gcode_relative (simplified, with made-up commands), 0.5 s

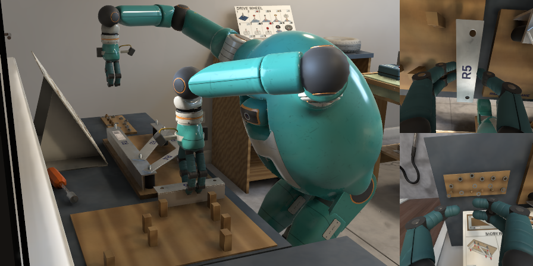R 469 -438 132, 0 0 -100, 2 100 0, 20, tips 0 -19 129, 12 18 130, -12 18 130. L 447 258 43, 0 1 -100, -1 -100 -1, 35, tips 0 27 145, 12 -25 147, -12 -25 147. Base. Camera 830 1262 504, -36 -88 -30, -93 37 1

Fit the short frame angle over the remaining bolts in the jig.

T1 G91 G1 X0.0 Y0.0 Z0.0 A0.0 B0.0 C0.0 S19.8
T2 G91 G1 X-0.1 Y0.0 Z15.8 A0.0 B0.0 C0.0 S18.0
T2 M100 (thumb) 0.0 -7.8 -2.6
T2 M100 (index) 0.0 6.1 -1.1
T2 M100 (middle) 0.0 5.1 -1.0
